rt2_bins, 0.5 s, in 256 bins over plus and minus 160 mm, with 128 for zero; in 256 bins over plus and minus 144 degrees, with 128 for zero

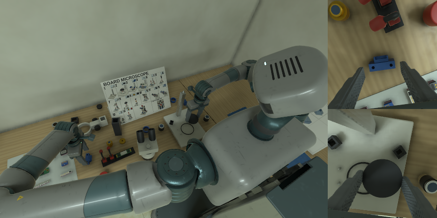R 412 -146 91, 0 0 -100, -2 -100 0, 77. L 462 514 54, 0 0 -100, -97 25 0, 72. Base. Camera -17 361 909, 54 -35 -77, -46 -88 8

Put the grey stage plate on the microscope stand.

0 114 151 98 128 128 128 121 128 128 128 128 128 128 111 128 128 128
